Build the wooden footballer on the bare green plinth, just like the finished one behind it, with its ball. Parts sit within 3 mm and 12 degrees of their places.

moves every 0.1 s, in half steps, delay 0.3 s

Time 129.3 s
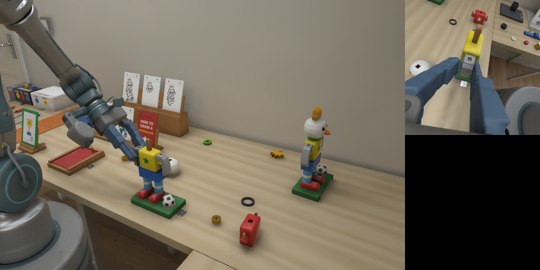C525 R451611448561569460445500417028e392496414

R501482554524494524500
R523492570526492525514
R543502584526492525500
R553508589526492525528
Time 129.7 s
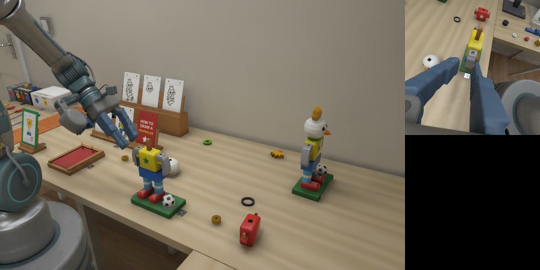C525 R446604455555577468446503416028e389495405

R562514589522494524500
R565518588519494520500
R566520586518494519500
R565520583516494518500
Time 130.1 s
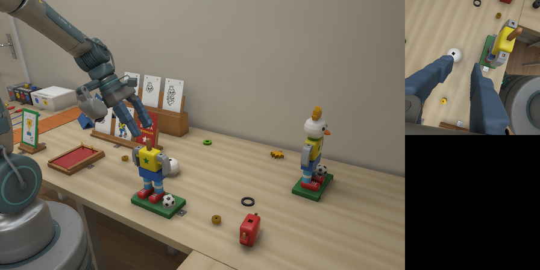C525 R455605473540590485450508414056e394496414

R566520581511496518500
R567522580508496517500
R565526579506496516500
R566528577503496517500
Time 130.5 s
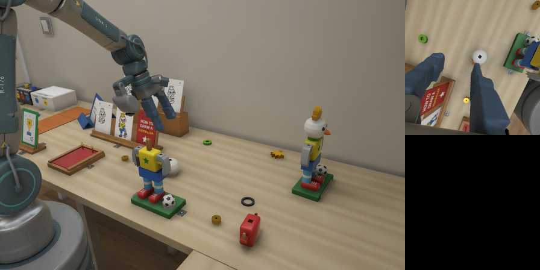C525 R469610491526596496452510413056e407501429

R567528575500496515500
R565532574498496514500
R560536570495496515500
R556542564492498516500
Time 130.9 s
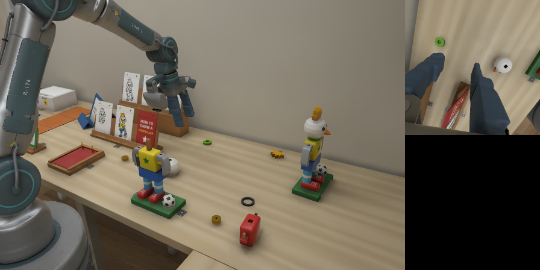C525 R484616508513599499453505412056e423512445

R545548550492498516500
R530552534491496514500
R516548514494498508500
R504542502497498505500
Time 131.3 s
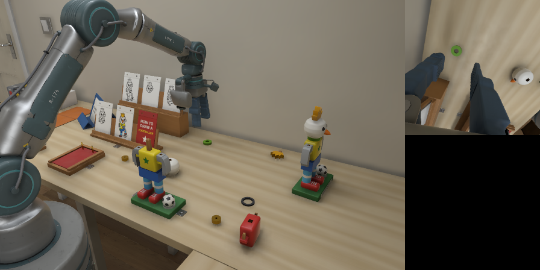C525 R497624523501600494454495411056e439531461

R498522495
R497506496500500500500
hold
hold
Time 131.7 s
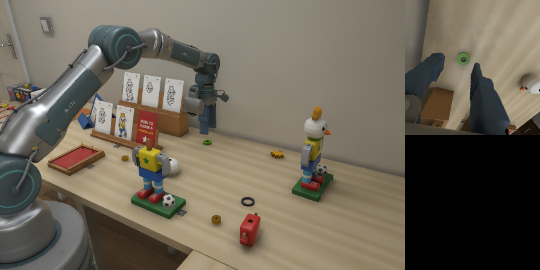C525 R500634526494599489457488411056e444540465

R503516499500500500497
R504534500500500500493
R503542499
R499534497501500498497
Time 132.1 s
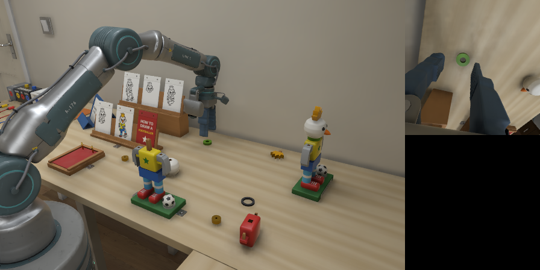C525 R500635526495599489457488411056e444541466

R499526497
R499520497500500500493
R500510500
R499504497500500500485
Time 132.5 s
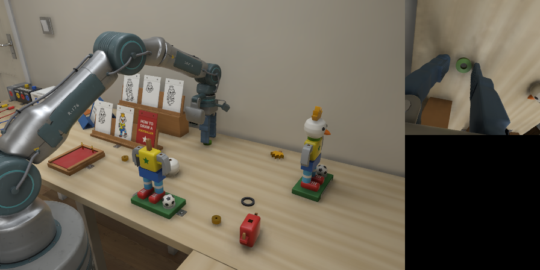C525 R501644526495599489457488411046e445544467

hold
R497502496
hold
hold
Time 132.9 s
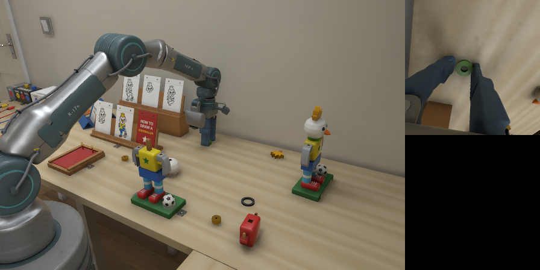C525 R501645527495599490457489411032e445545468

R497502496499500502490
hold
hold
R498478495504502495500
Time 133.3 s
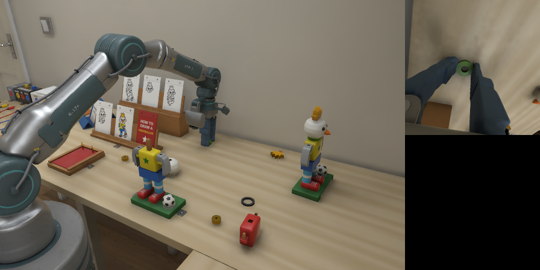C525 R501645527495599489457488411031e446545468

R495452491511502492500
R489426475518502484500
R483422457523502480500
R475422440524502478500
R470426431522504481500
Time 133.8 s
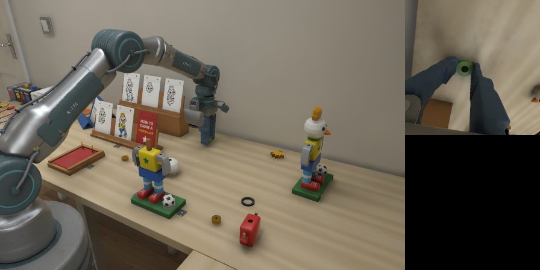C525 R501639526499600494455494411031e441535462

R467432425518504484500
R465436420515502487500
R464440417511502490500
R462442416508502493500
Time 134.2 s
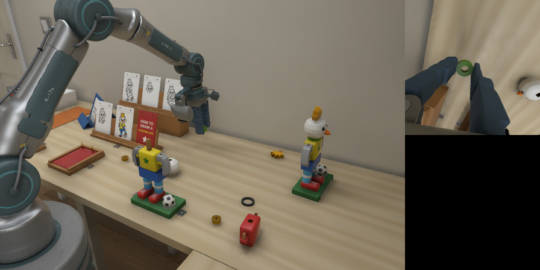C525 R495624513515598511454517413031e427512443

R462444416504502495500
R462444416503504499500
R461444413
R459446413498502504500
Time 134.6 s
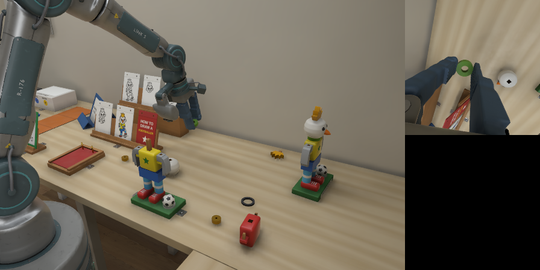C525 R487612496522595520455528415031e412501425

R457448412495502506500
R458450410492504507500
R458450410489504510500
R456452409487502514500
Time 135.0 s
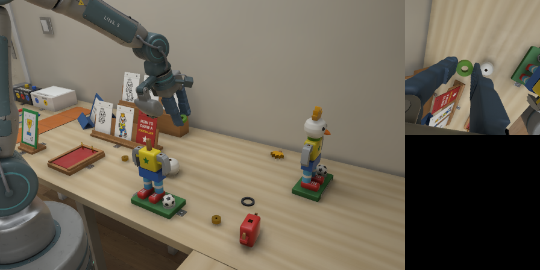C525 R479601478522595520453529416031e397496409

R457456407483502518500
R455462406480504519500
R459474417477504520500
R465488428476504522500
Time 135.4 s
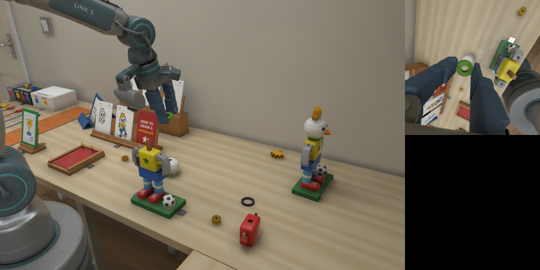C525 R470591459515598513450519416031e385495400

R475508449477502520500
R486522469481502518500
R492530485488502512500
R495528496493500506500
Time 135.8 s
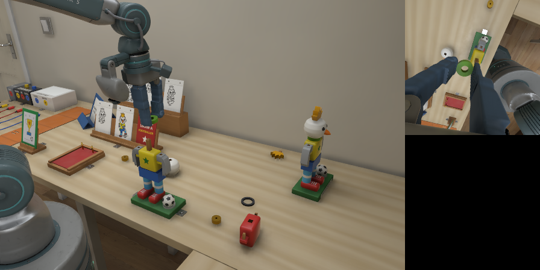C525 R462587442501600499446499416031e383495399

R496516498497500501500
hold
hold
hold
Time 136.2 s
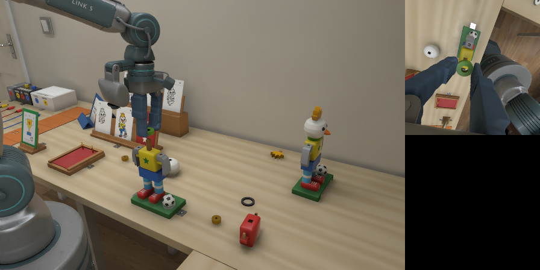C525 R460593440494599490446488417031e388495402

R499502497
R499508497
R499510497
R499510497
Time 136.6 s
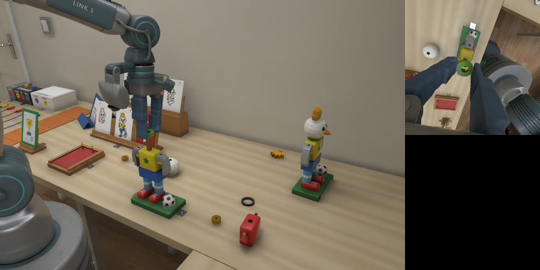C525 R460594440494599491445489417031e388495402

R498508499
R498508499
R498508499
R498510499
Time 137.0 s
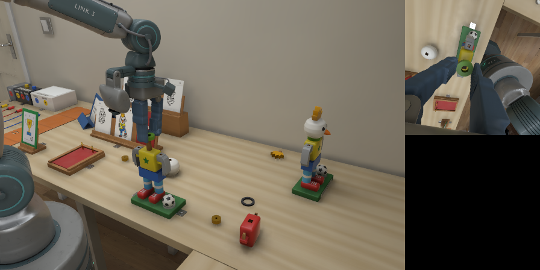C525 R460596439494599491445489417031e389495402

R498508499
hold
hold
hold
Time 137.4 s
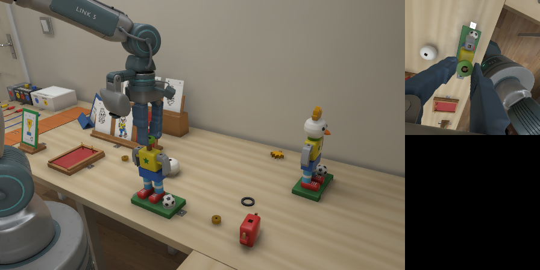C525 R460598440494599491446489417031e390495403

R499514497
R499528497499500502500
R498528499
R498518499
R496508498501500498490
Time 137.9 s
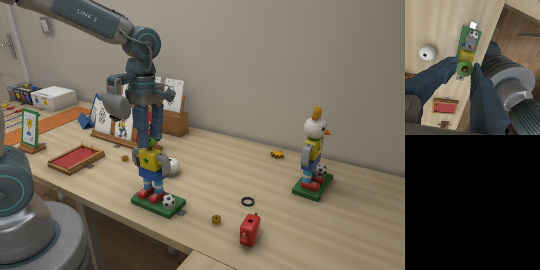C525 R460602439493599490446488417031e391495404

R498502499501500498490
R498502499500500500490
hold
hold
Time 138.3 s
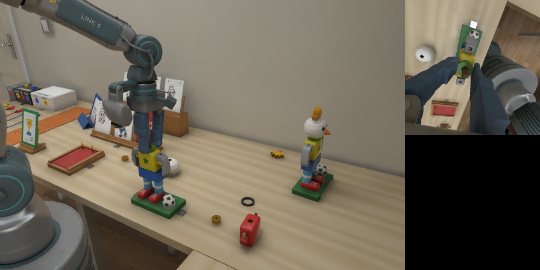C525 R460604440494599491446489417030e392495404

hold
R499500497499500502510
R497498496
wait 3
R498470499
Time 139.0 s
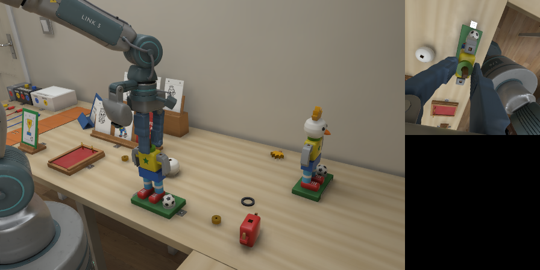C525 R460604439493599490446488417040e392495404

R499444502501502498500
R500446504503512495500
R502466505505524494500
R504478506508530493500
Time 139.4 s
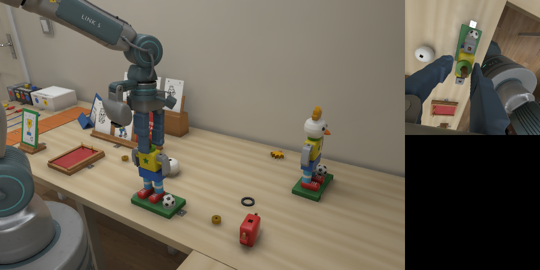C525 R460600439493599490445488417040e390495403

R503478508509534491500
R500482513510536489500
R501486516511536492500
R502490519511536492500
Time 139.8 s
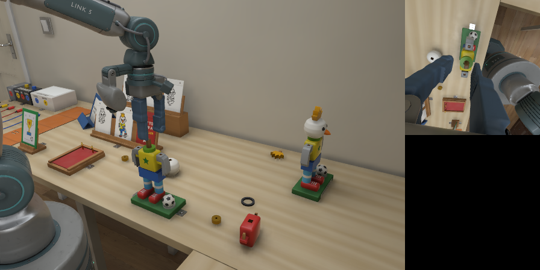C525 R461593441497600495431495427040e385495400

R505494522511536492520
R504498524511536494500
R504502524511536494540
R503506526511536494500
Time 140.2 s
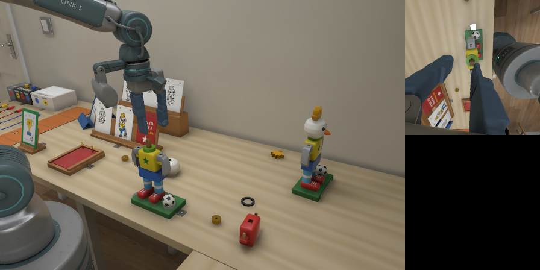C525 R462591445505600503413505452040e382495398

R503506528511536496500
R503508528512536497500
R504510529512536497500
R503510528512536497500
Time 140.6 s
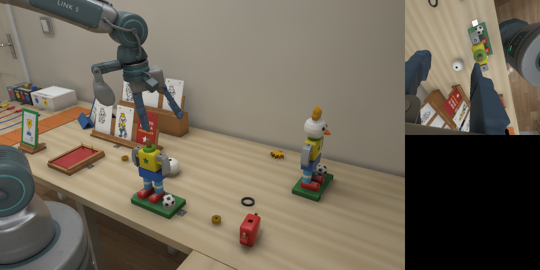C525 R463592450509599508404511474080e382495398

R503512528512536499500
R503512528511536501500
R504512529511538501500
R504514529511538501500
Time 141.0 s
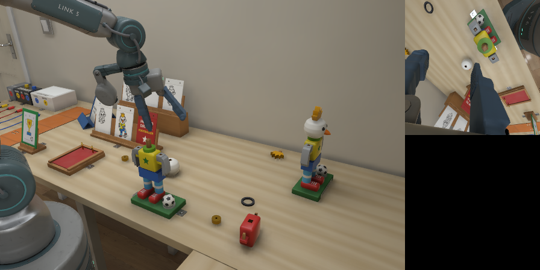C525 R464595456514598513401514502080e383495398

R504514529511536501500
R504516529511536501500
R503516528510536502500
R503516528510538502500
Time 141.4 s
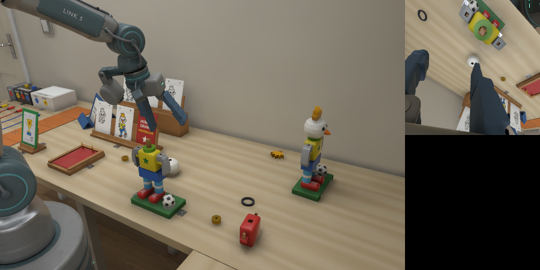C525 R465598463518597516405513530080e386495400

R504516529508538502500
R503518528507536503500
R503518528507536503500
R503518526506538505500
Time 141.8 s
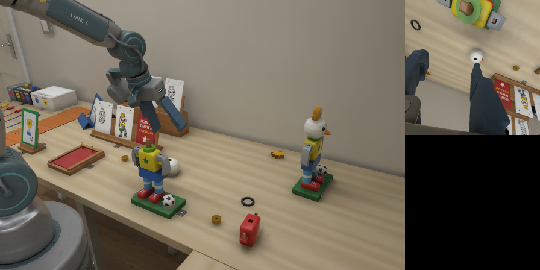C525 R467602469521596517417509556080e390495404

R505518527506538505500
R503518526505538504500
R502518523505538503500
R502518523505538503500
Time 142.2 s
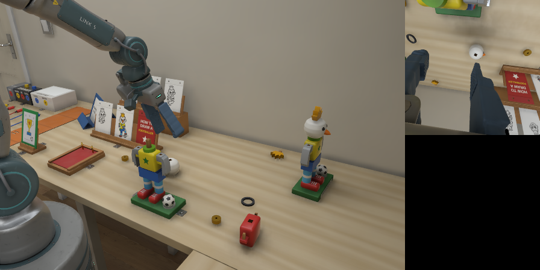C525 R468606475523596515436503577080e396496409

R505520522505538504500
R503520521502538505500
R504520520501538503500
R503520517501538503500
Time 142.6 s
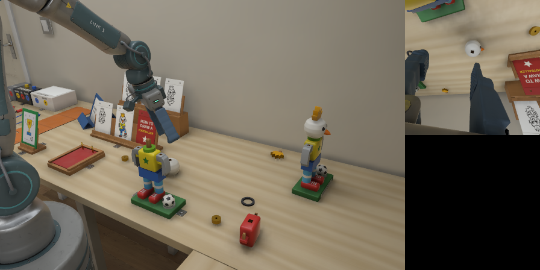C525 R469611481524596511460499592080e400497416

R503520517501538503500
R504520515501538503500
R503522512501538503500
R503522508499538502500
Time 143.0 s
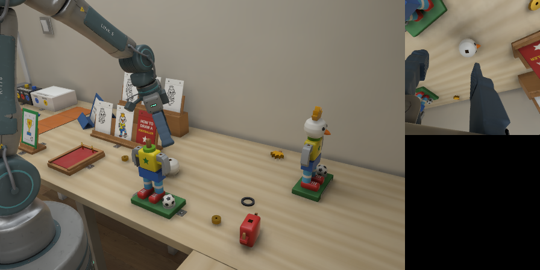C525 R470616485524597505487498599080e405499423

R504522506498536499500
R505522504498536499500
R504522502498536499500
R504520497498532499500
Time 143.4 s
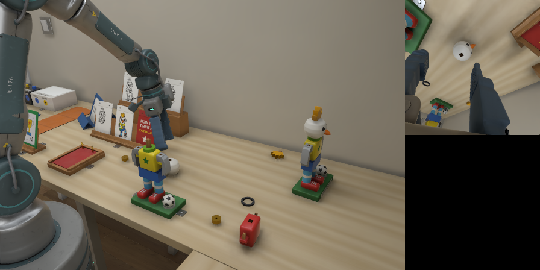C525 R471621488523597498516499599080e410502430

R502518496498526499500
R504520495500518500500
R504522495501512498500
R503514495
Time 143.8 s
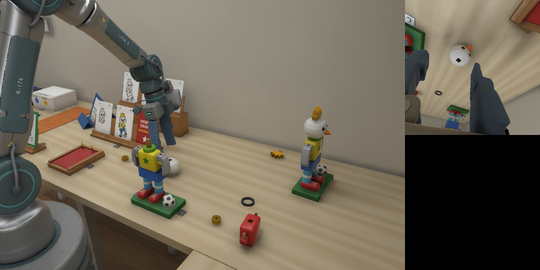C525 R472626488522597490541500591080e413504436

hold
hold
hold
R503520495499494502497
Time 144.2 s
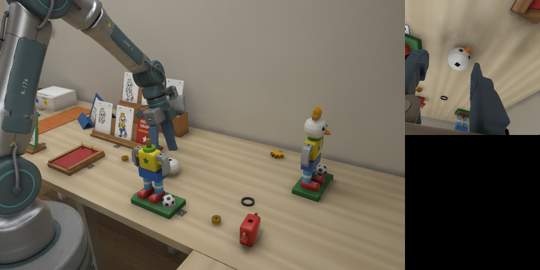C525 R473630488522597489546500589080e415505438

R506540492499488502494
R509548491
R509542491501496498493
R507534490
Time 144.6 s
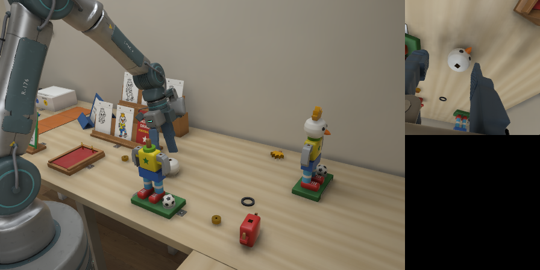C525 R474634487521597489543501590077e417507439

R504524491500500500493
R501512494
R498502495
hold
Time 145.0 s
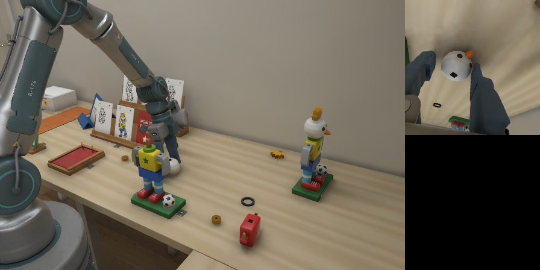C525 R475642486522597490541501591063e420510443

hold
R498496499500500500485
hold
hold
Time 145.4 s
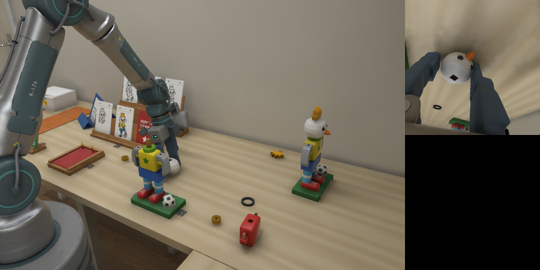C525 R475643485522597490541501591063e421510443

R501498498
hold
hold
hold
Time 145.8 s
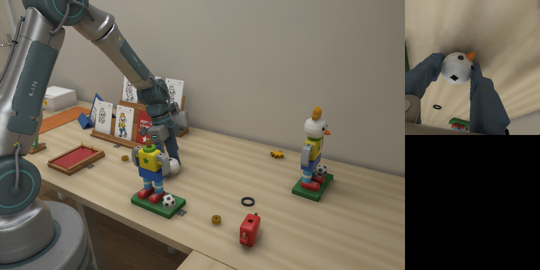C525 R475643485522597489541501591056e421510443

R499476497503492499500
R497456496503484499500
R497442492504474502500
R496444489504466502500
R496444485504460500500
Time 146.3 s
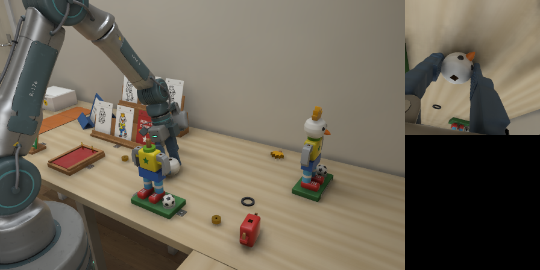C525 R475640485522597491538500593056e418507440

R494442480503460499500
R494442475503460499500
R493442472503462499500
R492444470501462498500
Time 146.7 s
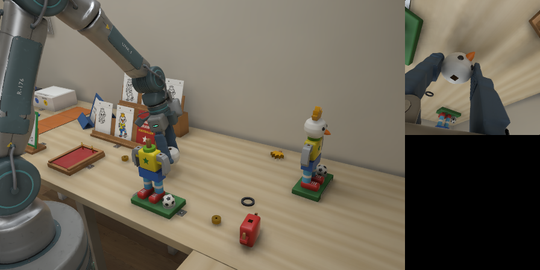C525 R475628483523597500513497599056e412502429

R490444469501460498500
R489444466501460498500
R488444464499460497500
R487444461499460497500
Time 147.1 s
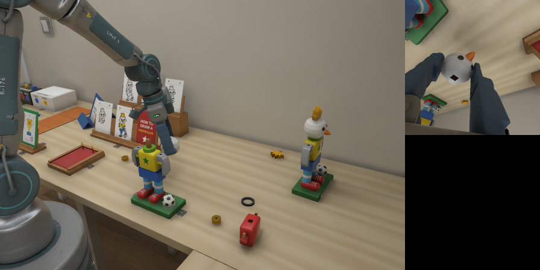C525 R473617477523597508484496599056e403497417

R485446460499460497500
R484448459499460497500
R484450459497460496500
R482450458497462496500
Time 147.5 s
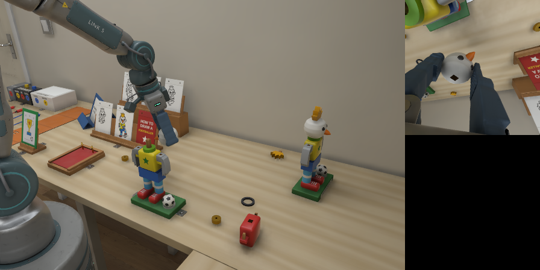C525 R471605470521597515456496589056e393495406

R480452458496462498500
R478456457496460498500
R479460459496460498500
R477464460496460498500
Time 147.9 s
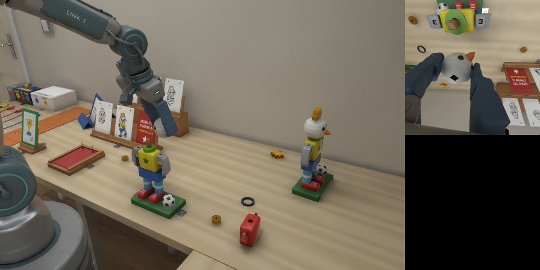C525 R467595461519596520432498573056e383495398

R475468460496460498500
R472474461498460499500
R473482463497460501500
R475494468496462500500
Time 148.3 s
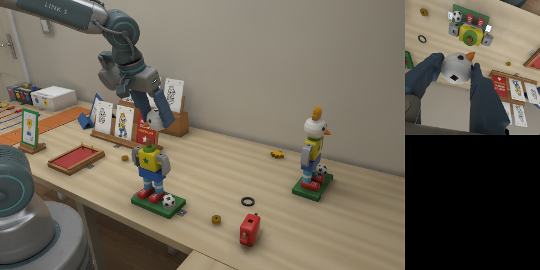C525 R462587453513596523413500550056e374496394

R478504476498464499500
R483512483498470499500
R491518491498474499500
R495524497498484499500
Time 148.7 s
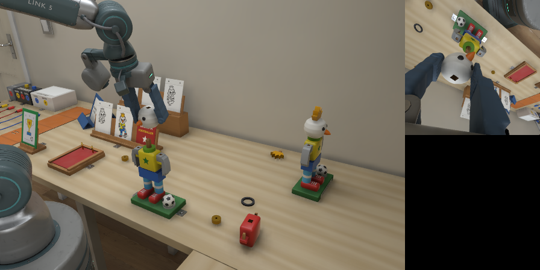C525 R457585446506597524403501523056e369497393

R496526498500492500500
R498516499
hold
R498498499
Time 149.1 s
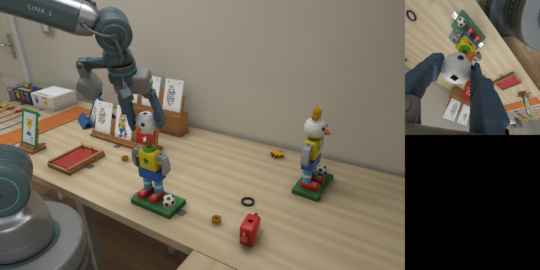C525 R455589444503597524400501507056e371497395

hold
hold
hold
R498500499
R498504499
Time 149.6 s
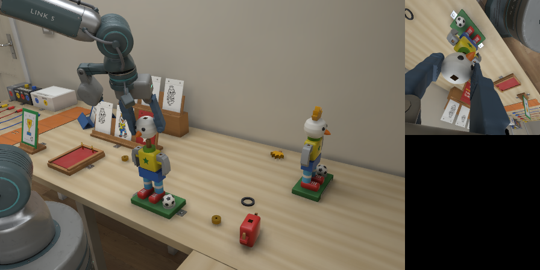C525 R455591444502597525400501507056e371496395

R497508501
R497510501
R498510499
R498508499
R498508499
